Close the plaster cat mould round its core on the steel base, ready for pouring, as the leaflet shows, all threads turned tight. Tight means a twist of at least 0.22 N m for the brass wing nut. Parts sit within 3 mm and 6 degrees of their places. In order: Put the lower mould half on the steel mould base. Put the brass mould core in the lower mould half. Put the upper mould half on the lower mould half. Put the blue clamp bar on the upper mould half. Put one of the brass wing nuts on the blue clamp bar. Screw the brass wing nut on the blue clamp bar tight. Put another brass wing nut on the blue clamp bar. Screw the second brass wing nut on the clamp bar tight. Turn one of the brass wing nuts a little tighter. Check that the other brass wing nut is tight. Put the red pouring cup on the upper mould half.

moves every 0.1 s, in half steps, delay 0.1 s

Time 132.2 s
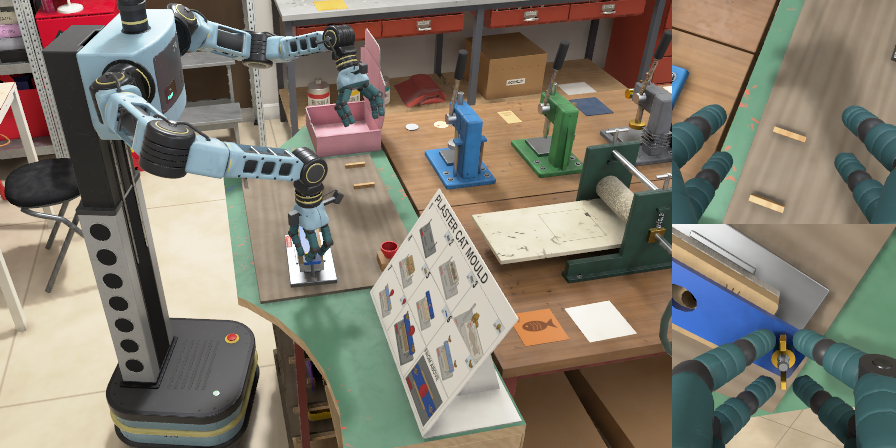C534 R480732570499600500562500422009t519488631i519513631m481513631r481487631e416648539 L514702680528582450413500451075t519546631i519455631m481455631r481545631e438680749

Rt500505500i500495500m500495500r500505500
Rt500501500i500495500m500495500r500505500
Rt500502499i500499499m500499499r500501499
R498500501t500512494i500484492m500485492r500515492
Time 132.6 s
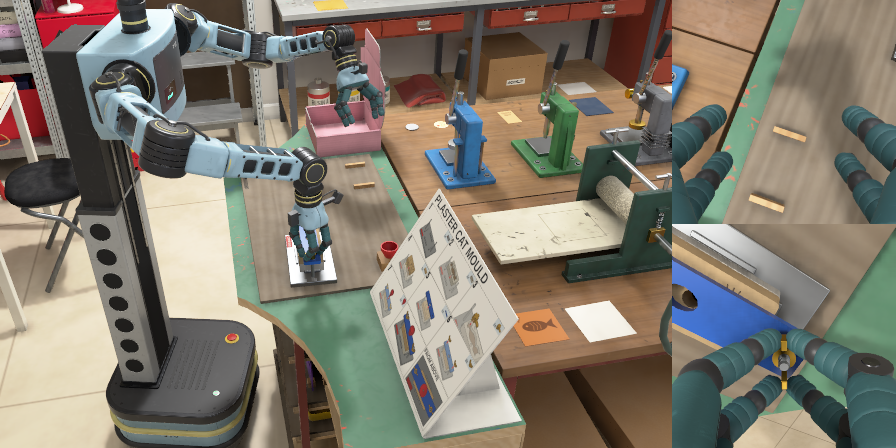C534 R480732570499600500562500422001t519491632i519509632m481509632r481491632e416648539 L514702680528582450413500451075t519546631i519455631m481455631r481545631e438680749

Rt500521488i500471482m500472482r500528482
Rt500526483i500464472m500464473r500536473
R498498501499504498500i500465473m500465474
R498498501499530498500r500534474
R498498501499562498500
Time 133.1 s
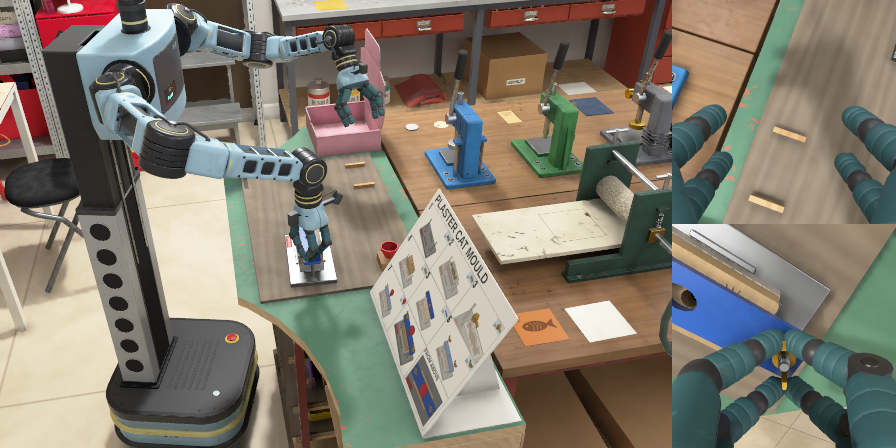C534 R480733570499600500562500422000t519494630i519507630m481507630r481494630e416648539 L514702680528582450413500451075t519546631i519455631m481455631r481545631e438680749

R500498500500586500500t500523487i500468477m500468478r500531478
R500498500500598500500t500523485i500466475m500467476r500532476e507498503
R500498500500600500500t500525484i500465473m500466474r500534474
R500498500499598498500
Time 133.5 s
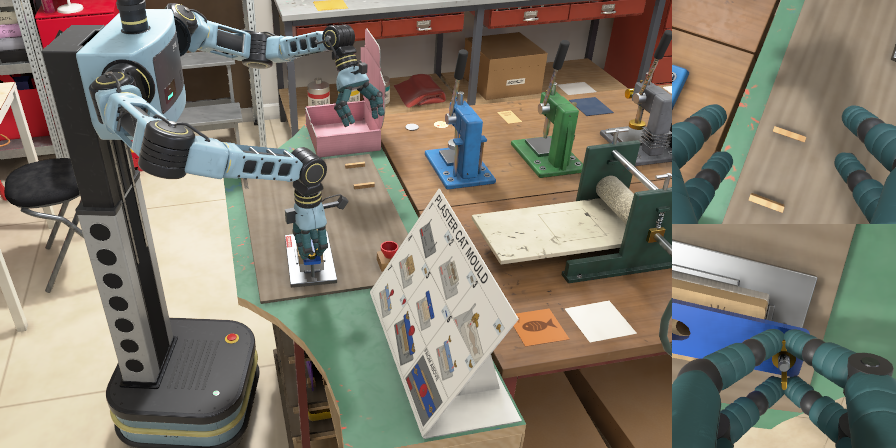C534 R480733570499600500530500404000t519493630i519507630m481507630r481493630e416649539 L514702680528582450413500451075t519546631i519455631m481455631r481545631e438680749

R500498500499596498500
R500498500499594498500
R501498497499594498500
R501498497500592500500e503496501
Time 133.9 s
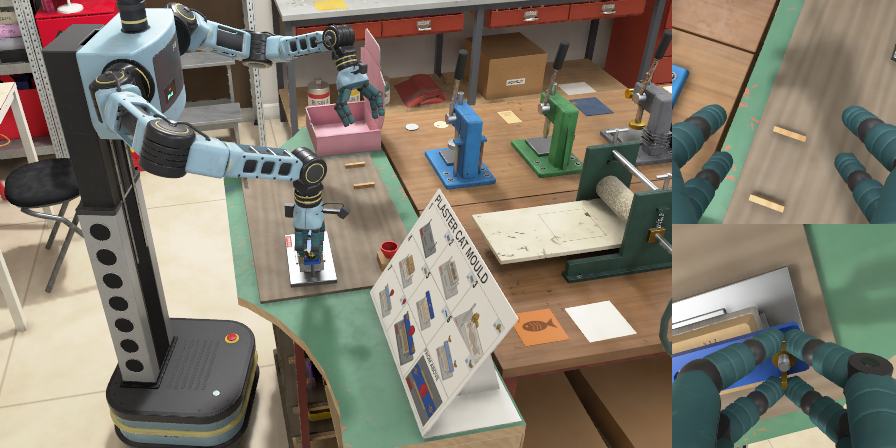C534 R480733571500600500473499404000t519493630i519507630m481507630r481494630e416649540 L514702680528582450413500451075t519546631i519455631m481455631r481545631e438680749

R501498497500588500500
R501496497499584498500
R499496496499582498500
R499498496499580498500
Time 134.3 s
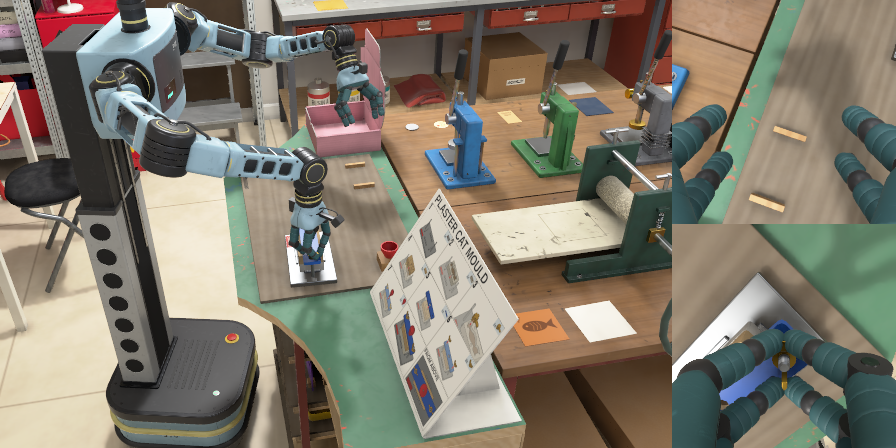C534 R480733571499600500437499423000t519493630i519507630m481507630r481494630e417648540 L514702681528582450413500451075t519546631i519455631m481455631r481545631e438680749

R499498496499576498500i500467474r500532476
R499498496500574500500i500469476m500463472r500529478
R498498494500570500500i500471478m500461472r500524482
R498498489500566500500t500529483r500524480e503496501
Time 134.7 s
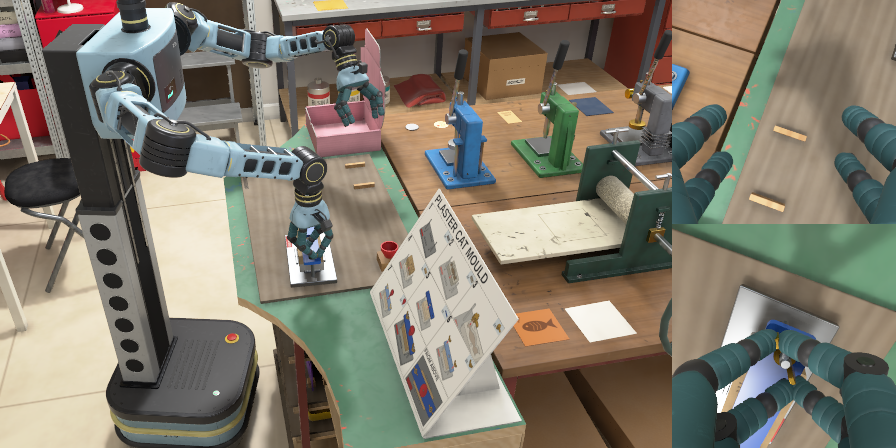C534 R480733572500600500410500457000t518489632i519503629m481510631r481503626e417648540 L514702681528582450413500451075t519546631i519455631m481455631r481545631e437680749

R495498489500562500500e503496501
R493498490497556499500e501496502
R490498490498548501500e499498503
R489498491498540501500e501498502
